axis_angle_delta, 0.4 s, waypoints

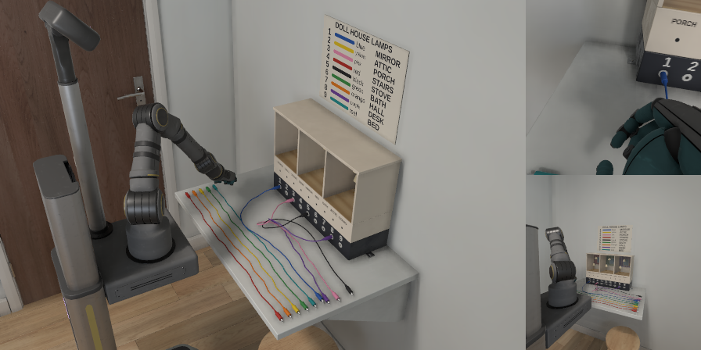R 442 309 59, -1 57 -82, 95 -26 -19, 8, tips 15 24 91, 15 54 91, 5 36 62. Base. Camera -234 -1272 1189, 40 74 -54, 88 -47 0

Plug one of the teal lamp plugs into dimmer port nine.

position: -1.3 3.0 -3.0; rotation: 0.04 -0.02 1.00 14.9; gripper: 0.9; thumb: 0.0 0.0 0.0; index: 0.0 0.0 0.0; middle: 0.0 0.0 0.0
base: 0.0 0.0 0.0
